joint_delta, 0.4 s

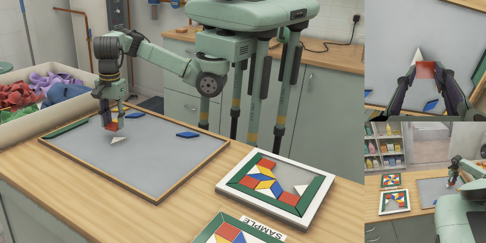R joints 62 110 -73 106 -67 100 27, 670 -35 70, 0 0 -100, 38 -93 0, 43. Torso joints 574. Base. Camera 1187 822 576, -62 -64 -46, -72 69 1

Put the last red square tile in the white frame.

R413533526566553475686496 T499 B500500500
